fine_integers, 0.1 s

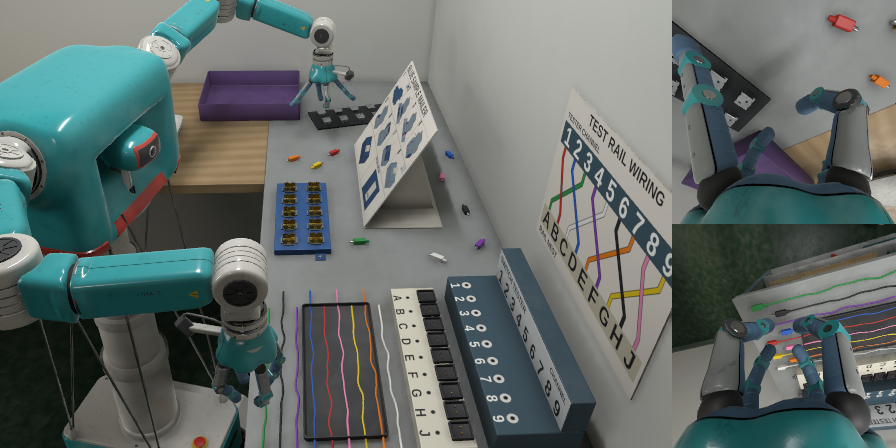R 523 -451 167, -1 0 -100, 68 73 0, 33, tips 0 -23 123, 22 0 123, 0 23 123, -23 0 123. L 359 646 107, 1 -1 -100, 47 -88 1, 36, tips 0 25 111, 93 0 112, 0 -24 111, -93 0 112. Base. Camera 761 -992 870, -17 80 -58, 97 22 2
52296,-45115,16703,-11510,-29148,-35,3258,0,-2297,12337,2219,0,12322,0,2301,12297,-2260,0,12297,35898,64636,10734,30396,7647,95,3611,0,2524,11119,9286,0,11152,0,-2427,11077,-9287,0,11151,0,0,0

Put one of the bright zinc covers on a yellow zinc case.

52332,-45108,16685,-11511,-29148,-29,3276,0,-2260,12340,2195,0,12296,0,2322,12298,-2203,0,12322,35490,70140,8406,30261,8177,86,3674,0,2503,11111,9519,0,10925,0,-2458,11091,-9519,0,10924,-22,1,1
